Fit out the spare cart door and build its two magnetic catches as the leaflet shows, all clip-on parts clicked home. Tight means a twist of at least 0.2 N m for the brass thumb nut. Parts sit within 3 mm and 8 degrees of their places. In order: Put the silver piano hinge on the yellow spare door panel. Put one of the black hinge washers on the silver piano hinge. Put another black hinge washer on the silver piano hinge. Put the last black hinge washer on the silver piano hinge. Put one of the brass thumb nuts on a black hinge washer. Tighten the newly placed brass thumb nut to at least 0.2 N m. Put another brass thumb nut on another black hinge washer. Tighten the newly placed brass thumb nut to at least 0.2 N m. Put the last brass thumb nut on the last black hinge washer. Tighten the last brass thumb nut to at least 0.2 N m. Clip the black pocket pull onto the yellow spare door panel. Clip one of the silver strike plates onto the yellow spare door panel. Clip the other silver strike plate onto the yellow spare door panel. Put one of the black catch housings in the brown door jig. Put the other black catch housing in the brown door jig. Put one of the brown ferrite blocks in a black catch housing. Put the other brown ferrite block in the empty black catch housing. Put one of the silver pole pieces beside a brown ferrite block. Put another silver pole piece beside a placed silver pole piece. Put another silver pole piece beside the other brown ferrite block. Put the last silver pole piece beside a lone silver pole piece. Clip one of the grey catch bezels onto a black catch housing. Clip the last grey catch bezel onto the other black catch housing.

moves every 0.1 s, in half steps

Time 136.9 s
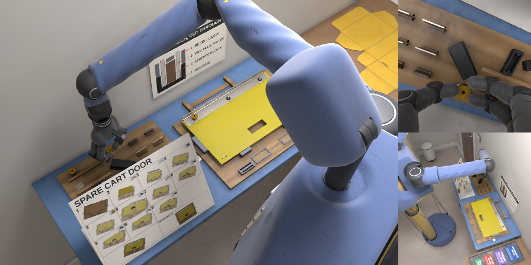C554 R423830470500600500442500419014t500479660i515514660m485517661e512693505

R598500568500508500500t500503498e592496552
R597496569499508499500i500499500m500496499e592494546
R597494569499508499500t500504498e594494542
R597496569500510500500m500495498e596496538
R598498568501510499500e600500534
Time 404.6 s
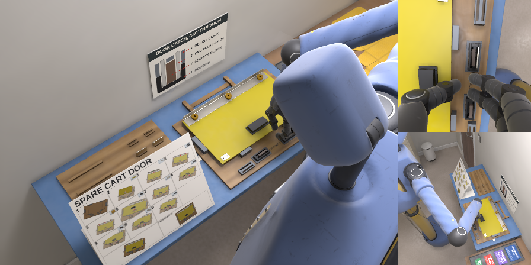C554 R571830494499600500560500420011t500482676i515516678m485516678e666691501

R380498492e377520573
R381498494e376512566
R383496495
R383496492
R383498492500498500500
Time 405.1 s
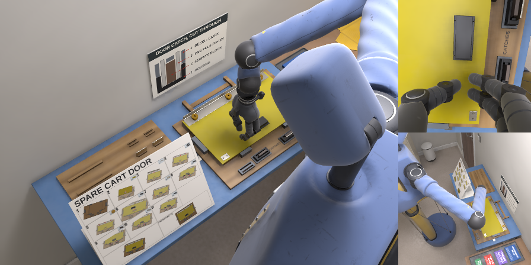C554 R535830492500600500560500420011t500482676i515516678m485516678e631695518

R384498494
R384496494e383510525
R381496494e380508519
R381496494e383506514
R384498491
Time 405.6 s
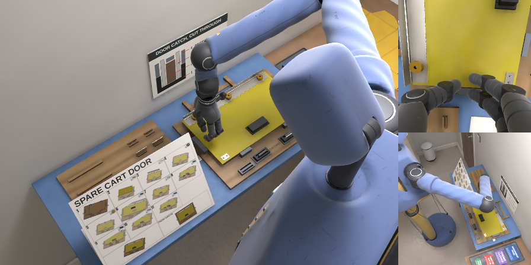C554 R502830491501600499561499420011t500482676i515516678m485516678e596698525

R386496493
R384496494501498501500
R381498494e391506493
R386498493
R394498493
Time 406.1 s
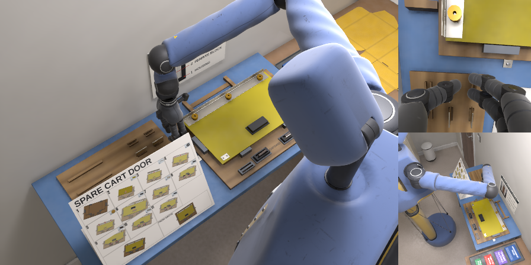C554 R469831490501600499561499421011t500482676i515516678m485516678e565700524

R411502494
R445512496
R476520497
R496514498
R500504497
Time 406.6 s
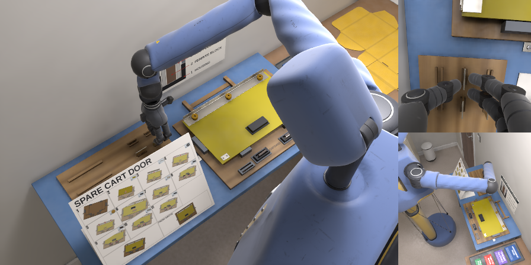C554 R459834490500600500561500421011t500482676i515516678m485516678e552703521

hold
hold
R499506496
R500516494
R500520494
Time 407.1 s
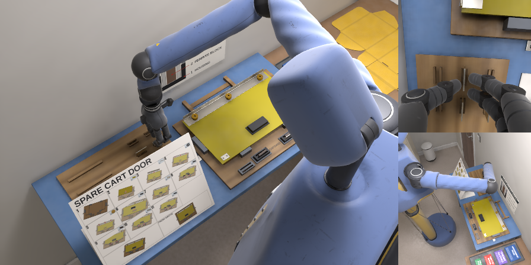C554 R458837489500600500561500421011t500482676i515516678m485516678e551705521

R500518497
R501514499
R501510499
hold
hold
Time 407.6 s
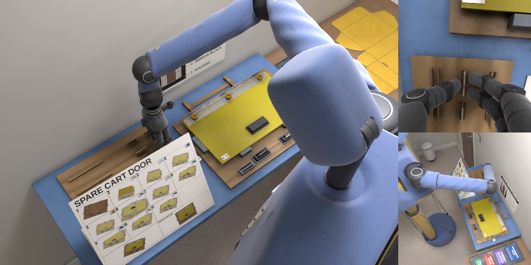C554 R458841489500600500561500421011t500482676i515516678m485516678e551707520

hold
Rt500504500i500496500m500495500
hold
Rt500504500i500496500m500495500
Rt500504500i500495500m500494500
Rt500504500m500495500
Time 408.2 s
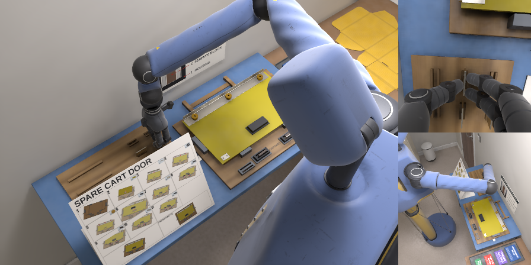C554 R458841489500600500561500421002t500487676i515512678m485511678e551707520

Rt500502500i500495500
Ri500499499m500498499
Rt500505498i500498499m500496498
Rt500506497i500497498m500495497
hold
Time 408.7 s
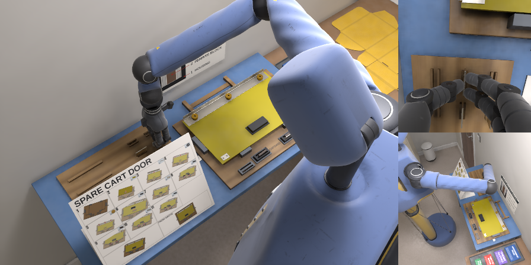C554 R458841489500600500561500421000t500488677i515510678m485509678e551707520

R502494496t500506497i500495498m500494498
R502486496t500506498e494490500
R500480497
R497474497
R500474497
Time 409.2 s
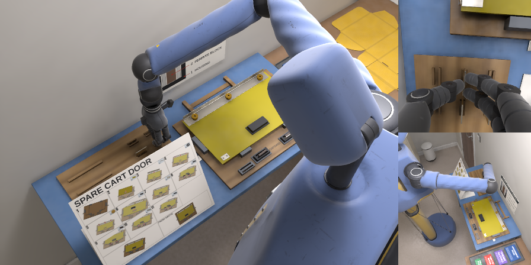C554 R458837489500600500561500421000t500488677i515510678m485509679e551704521

R500472497
R500478497
hold
hold
hold
hold
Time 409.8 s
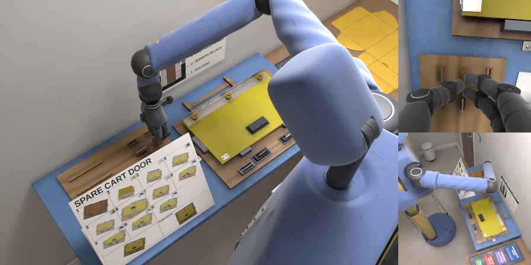C554 R458834489500600500561500421000t500488677i515510678m485509679e552702521

R506480497
R517464498
R550466501
R586478503
R609488504499498499500
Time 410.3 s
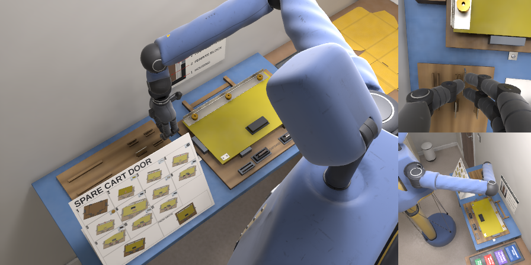C554 R466828490500600500561500421000t500488677i515510678m485509679e563699524

R619496503e606492513
R622498504e613490509
R622496504499500499500e619490503
R622496504
R622498504497500497500
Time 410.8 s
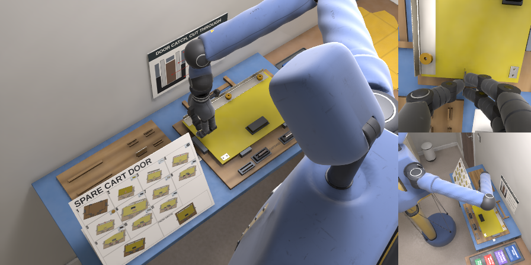C554 R500827492500600499562499421000t500488677i515510678m485509679e595696525

R622498504
R622496504
R620496505499498499500
R622498504
R622498504499500499500
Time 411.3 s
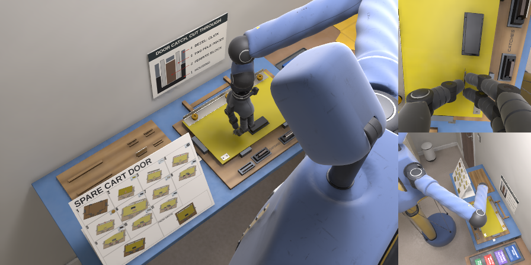C554 R534827494501600498563498422000t500488677i515510678m485509679e631695518

R622498504499500499500
R622496504
R620498505497500497500
R610498503
R595502504
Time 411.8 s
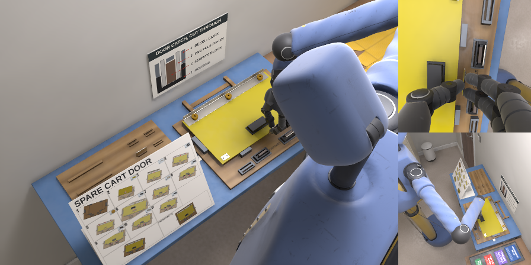C554 R567828496502600496563496422000t500488677i515510678m485509679e664690502

R562512500
R527522500
R507516499
hold
hold
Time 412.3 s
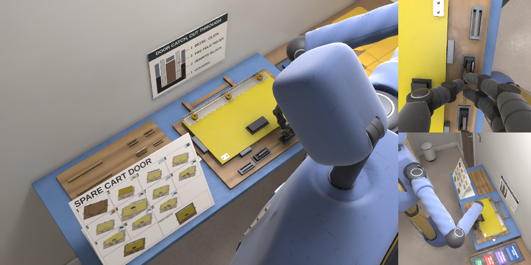C554 R579832497502600496563496422000t500488677i515510678m485509679e670689498

hold
R502496496
hold
R501498499497500500500
R503500503490500501500
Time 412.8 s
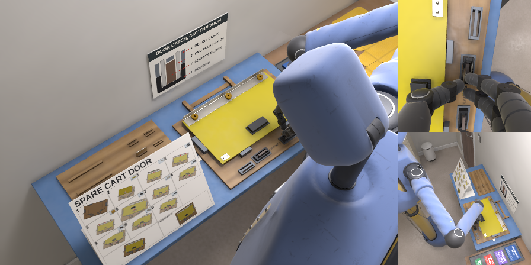C554 R579832497502600495563495422000t500488677i515510678m485509679e670689498

R504502507483500502500
R507504510477498504500i500496499
R507504510477498504500
R505500506481500503500
R504500502487500501500
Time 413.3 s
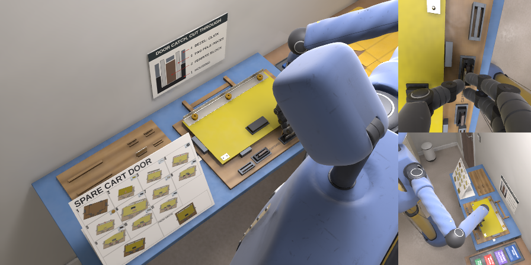C554 R580833499500598479564484425000t500488677i515510678m485509678e669689498

R506504495
R505506490
R502504493
R502504496
R500506497
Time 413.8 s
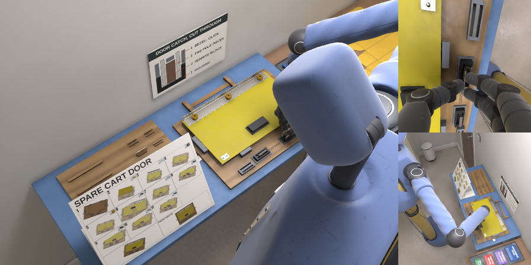C554 R581835498500597475564481425000t500488677i515510678m485509678e669690499

R501504499
R501500501501502501500
R501496501
R503496500
R504496502500500500500
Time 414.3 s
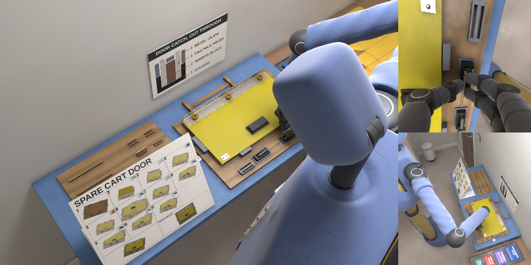C554 R582836499499597475563481425000t500488677i515510678m485509678e669690499

R504498502
R503498500500500497500
R500500500500500492500
R496500498499502487500
R496500498499502487500
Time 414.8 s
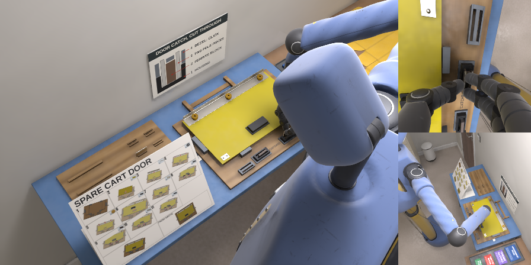C554 R582836500504597475562478425000t500488677i515510678m485509678e665691501

R495500497501500489500
R497500494505498490500
R498500491506494492500
R496500493506494492500
R497498494506496492500e474500518
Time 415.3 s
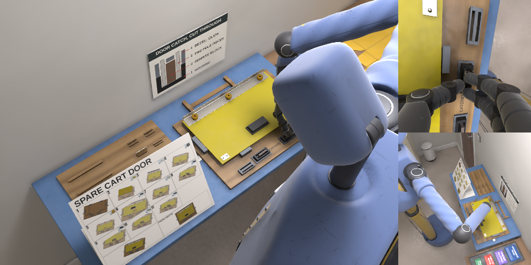C554 R581837499513597478561475425000t500488677i515510678m485509679e659693505

hold
hold
hold
hold
hold
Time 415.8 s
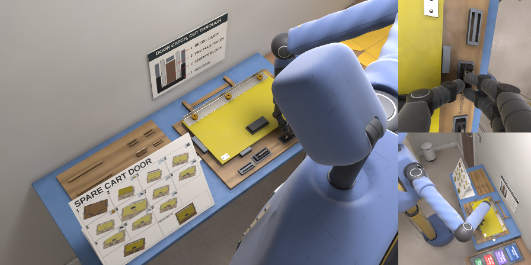C554 R581837499515597480562475425000t500488677i515510678m485509678e657692507

hold
R499498496
hold
hold
R500498497
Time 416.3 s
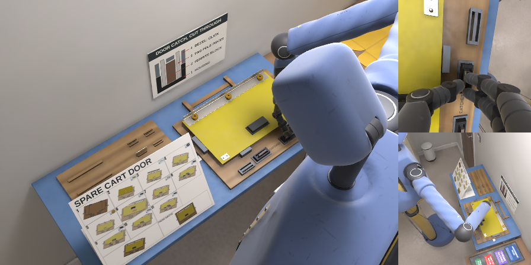C554 R581837499515597480562475425000t500488677i515510678m485509678e657692507

hold
Rt500505498i500497499m500497499
Rt500502499i500499499m500499499
R499496499t500499500i500501500m500501500
R499494499t500498500i500502500m500502500
R499494499t500496500i500503500m500503500
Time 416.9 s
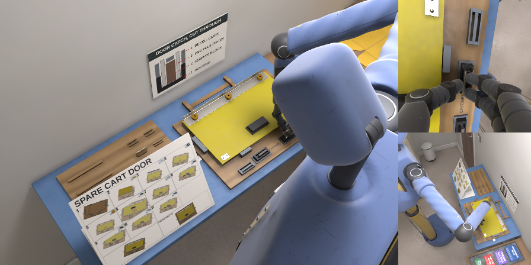C554 R581837499515597480562475425002t500486677i515511678m485510679e656692507

R499494499t500496500i500504500m500504500
R499494499t500496500i500505500m500506500
hold
Ri500502500
hold
hold
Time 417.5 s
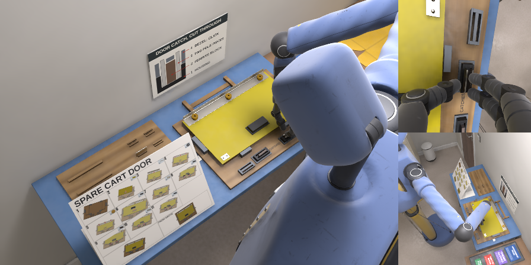C554 R581837500515597480562475425012t500482677i515517678m485517679e657692507

R500490497503500503500
R500482497508500506500
R503476494522500515500
R496476490530500521500
R467478481525500518500
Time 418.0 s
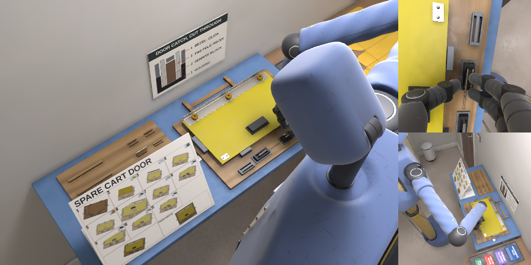C554 R581833500507599490563488423013t500482677i515517678m485517679e668690499

R428480476515502511500
R397490475507502505500
R383496471
R380498468
R383498465e375514558
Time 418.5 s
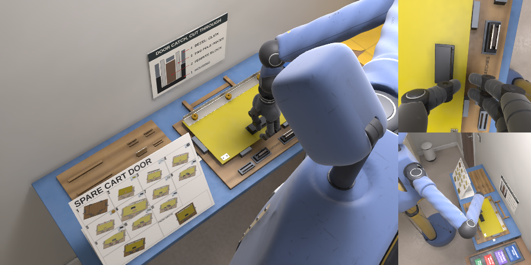C554 R553831493500600500563500422013t500482677i515517678m485517679e646694512

R384496464
R383494466
R383498466
R383498466e371512527
R381498467501502501500e370508520
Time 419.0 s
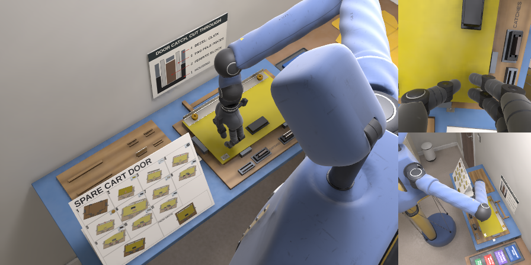C554 R520831483501600500563499422013t500482677i515517678m485517679e608698524

R381496467
R384498467
R384496467
R383496465e381508494
R381496467e380508487
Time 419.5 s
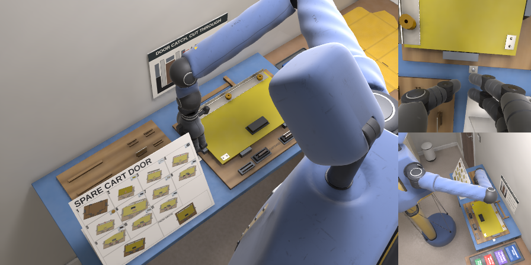C554 R490831476500600500562500422013t500482677i515517678m485517679e571701525

R381498467e388508483
R384498467e389510476
R394498469501502501500e401510474
R408502472e418510474
R440512481
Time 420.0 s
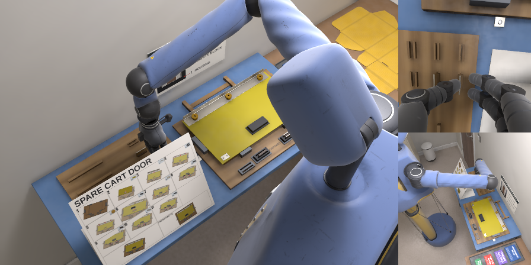C554 R457831467501600500561500421013t500482677i515517678m485517679e541703518

R474522492
R494516497
hold
hold
R500496497500500500500
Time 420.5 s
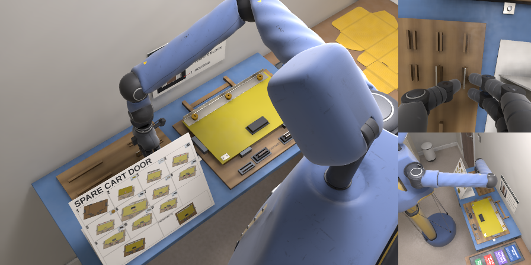C554 R453834466500600500561500421013t500482677i515517678m485517679e538705516

hold
R500498497
R502508496
R502516496
R502520496
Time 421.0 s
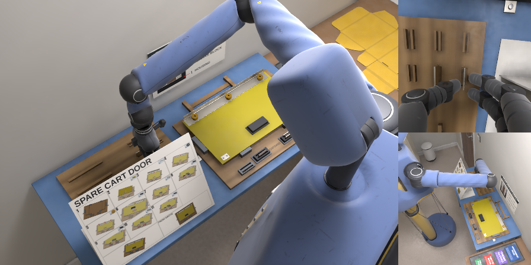C554 R453837466500600500561500421013t500482677i515517678m485517679e537706516

R502518496
R502514496
R500510497
hold
hold
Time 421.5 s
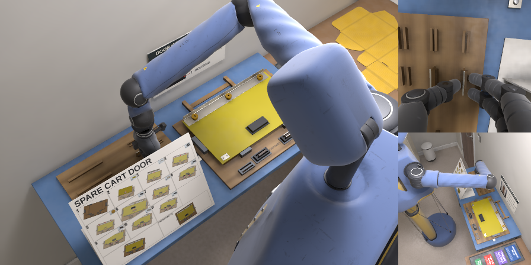C554 R453841466500600500561500421013t500482677i515517678m485517679e537709515

hold
hold
Rt500505500i500495500m500494500
Ri500494500
Rt500506500m500493500
Rt500506500i500494500m500493500
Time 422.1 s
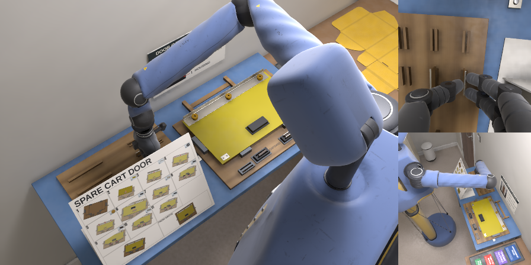C554 R453841466500600500561500421002t500487677i515511678m485511679e537709515

Rt500505500i500495500m500495500
R500492497t500503498i500498498m500497498
R500484497t500505496i500496497m500495496
R500478497t500506496
R500474497t500507498i500495499m500494498
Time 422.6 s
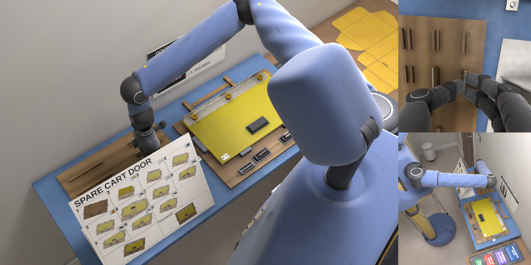C554 R453837465500600500561500421000t500488676i515510678m485509678e538707516

R500472497i500495499m500495499
R500474497t500506498
hold
R501494499
hold
